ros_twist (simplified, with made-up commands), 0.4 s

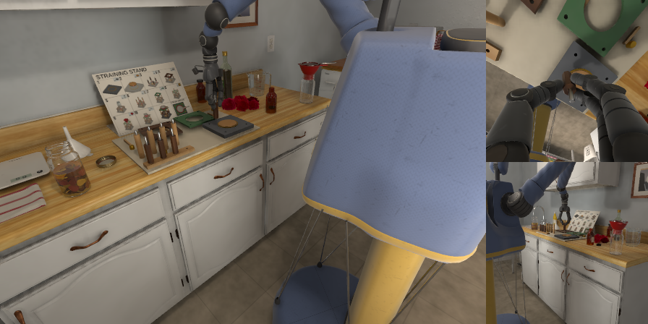R 691 -93 1057, 1 -2 -100, 28 -96 2, 12, tips 0 -17 176, 15 16 178, -15 19 178. Base. Camera -36 776 1426, 48 -71 -52, -84 -54 -2

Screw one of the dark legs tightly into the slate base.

twist: {linear: {x: 0.021, y: -0.224, z: -0.015}, angular: {x: 0.00, y: 0.01, z: 1.04}}
gripper: {position: 0.000}
thumb: {thumb_x: 0.000, thumb_y: 0.000, thumb_z: 0.000}
index: {index_x: 0.000, index_y: 0.000, index_z: 0.000}
middle: {middle_x: 0.000, middle_y: 0.000, middle_z: 0.000}
cmd_vel: {linear: {x: 0.000, y: 0.000}, angular: {z: 0.000}}
